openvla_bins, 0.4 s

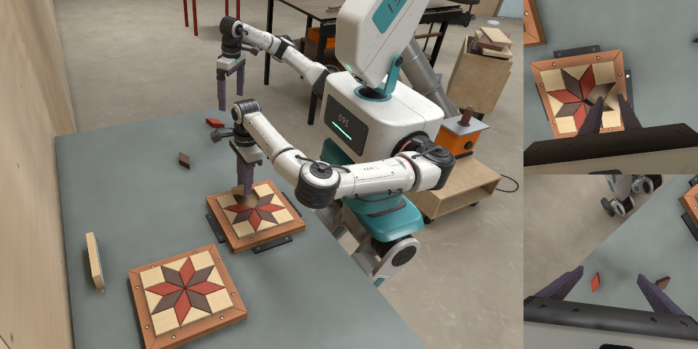R -112 -277 1362, -5 78 62, -41 55 -73, 128. L -53 36 1134, -4 78 62, -45 -57 69, 35. Base. Camera 1657, 4 -79 -62

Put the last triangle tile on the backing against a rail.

128 128 128 128 128 128 254 128 133 133 128 128 128 50 128 128 128
